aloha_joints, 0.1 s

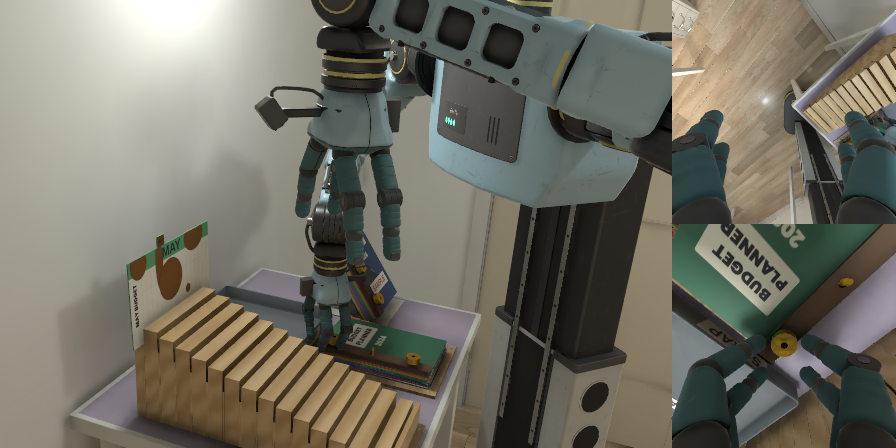R joints 0 56 -57 123 28 -75 -28, 237 -206 61, 0 -1 -100, 1 100 -1, 33, tips 18 -25 131, 19 24 131, -19 24 131, -19 -24 131. L joints 98 58 -80 115 -79 103 -31, 415 218 443, 0 0 -100, 0 -100 0, 112, tips 19 66 131, 19 -66 131, -19 -66 131, -19 66 131. Torso joints 852. Base. Camera 681 778 663, -39 -86 -33, -92 40 6
[1.711, 1.016, -1.394, 2.009, -1.376, 1.806, -0.549, 1.00, 0.019, 0.066, 0.131, 0.019, -0.066, 0.131, -0.019, -0.066, 0.131, -0.019, 0.066, 0.131, -0.002, 0.976, -0.986, 2.155, 0.483, -1.303, -0.490, 0.29, 0.018, -0.025, 0.131, 0.019, 0.024, 0.131, -0.019, 0.024, 0.131, -0.019, -0.024, 0.131, 0.852, 0.000, 0.000, 0.000]

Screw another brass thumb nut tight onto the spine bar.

[1.710, 1.016, -1.394, 2.009, -1.375, 1.806, -0.549, 1.00, 0.019, 0.066, 0.131, 0.019, -0.066, 0.131, -0.019, -0.066, 0.131, -0.019, 0.066, 0.131, 0.128, 0.987, -1.138, 2.154, 0.503, -1.284, -1.049, 0.29, 0.018, -0.025, 0.131, 0.019, 0.024, 0.131, -0.019, 0.024, 0.131, -0.019, -0.024, 0.131, 0.852, 0.000, 0.000, 0.000]
